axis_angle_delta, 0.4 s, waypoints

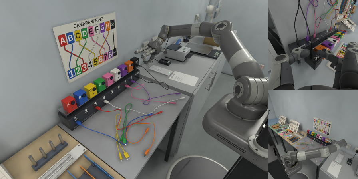R 729 -31 1023, 2 76 -64, -15 64 75, 21, tips 0 -23 158, 30 116 165, 0 21 160, -30 116 165. Base. Camera 1 725 1558, 59 -54 -60, -67 -75 1

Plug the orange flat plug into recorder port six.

position: -0.2 0.2 2.2; gripper: 1.3; thumb: 0.0 0.4 -0.2; index: 0.0 0.7 -0.6; middle: 0.0 -0.7 -0.3; ring: 0.0 0.7 -0.6
base: 0.1 0.0 0.1
